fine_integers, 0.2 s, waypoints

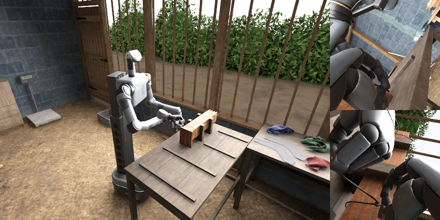R 531 4 932, 80 -34 -50, 42 91 5, 0, tips 17 39 107, 24 50 109, 6 44 73, -13 41 65. L 462 22 840, 32 -67 -67, 12 73 -67, 0, tips 14 -43 106, 24 -48 109, 6 -45 63, -14 -43 56. Base. Camera 873 -1435 1815, -30 85 -44, 94 34 0
53069,387,93232,4829,20430,-2119,0,1731,3918,10745,2424,5049,10867,560,4363,7340,-1318,4078,6536,46180,2228,83980,-185,25915,-10403,0,1366,-4325,10630,2401,-4822,10902,560,-4504,6311,-1361,-4337,5613,0,0,0

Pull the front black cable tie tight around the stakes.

53950,-30,92384,4804,20407,-2131,0,1829,4233,10544,2424,4650,10666,560,4363,7040,-1318,4078,6236,45470,2475,84629,-146,26661,-11379,7,1793,-4805,10338,2311,-4097,10356,560,-4403,6435,-1339,-4276,5648,-6,0,-1
